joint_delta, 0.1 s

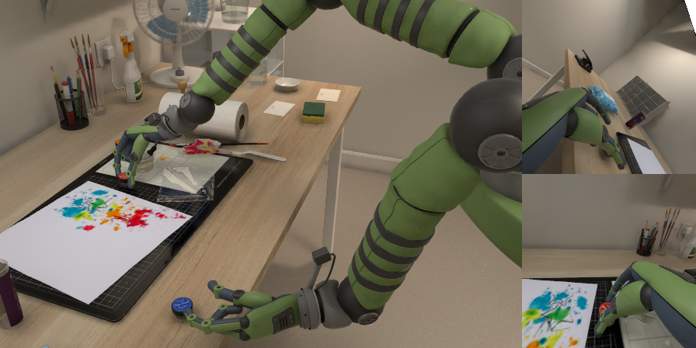R joints 59 53 19 80 20 -18 -14, 655 -759 31, 48 8 -88, 39 -91 13, 23, tips 16 13 146, 15 65 144, 6 36 73. L joints -42 92 -5 88 28 -78 68, 633 -275 51, 60 -79 -13, -79 -61 -3, 36, tips 16 -5 146, 15 -78 143, 6 -34 80. Torso joints 475. Camera 821 330 646, -37 -78 -50, -90 43 1

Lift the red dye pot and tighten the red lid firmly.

R500500500500500500500485t499503500i500495499m500500498 L514468511542455494564523t499518498i500483500m500501500
